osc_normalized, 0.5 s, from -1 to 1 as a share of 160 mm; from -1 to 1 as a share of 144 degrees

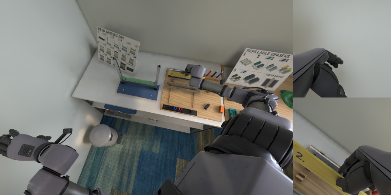R 357 -647 129, 4 -3 -100, 57 -82 5, 0, tips 15 39 123, 21 53 125, 5 53 124, -11 40 61, -27 38 55. L 560 273 397, 65 28 -71, -56 -45 -69, 96, tips 15 12 123, 26 -105 124, 5 -106 125, -16 -106 122, -40 -102 103. Base. Camera 202 -42 869, 29 -28 -92, -70 -71 0

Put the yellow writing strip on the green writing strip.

[0.523, 0.261, 0.476, -0.027, -0.109, -0.031, 1.00, 0.000, 0.000, 0.000, 0.000, 0.000, 0.000, 0.000, 0.000, 0.000, -0.001, 0.008, -0.027, -0.001, 0.008, -0.018, 0.000, 0.000, 0.000, 0.000, 0.000, 0.000, -1.00, 0.000, 0.000, 0.000, 0.000, 0.000, 0.000, 0.000, 0.000, 0.000, 0.000, 0.000, 0.000, 0.000, 0.000, 0.000, 0.000, 0.000, 0.000]
